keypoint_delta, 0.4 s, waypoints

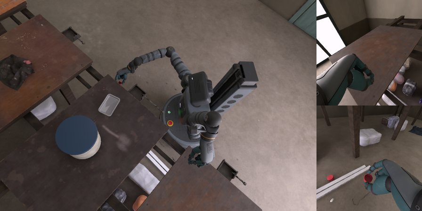R -81 1386 753, -4 89 -46, -99 4 15, 5, tips 14 40 124, 21 80 126, 5 40 64, -9 38 59, -21 38 55. L 270 867 110, -37 90 -20, -36 6 93, 0, tips 14 -39 123, 19 -49 125, 7 -43 68, -10 -41 61, -22 -40 55. Camera 1665, 13 91 38, 99 -15 0

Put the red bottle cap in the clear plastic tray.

R503472510500500503509500499t500503499i500498500m500500500r500501500l500500500 L500500500t500497499i499499500m500500500r500500500l500500500
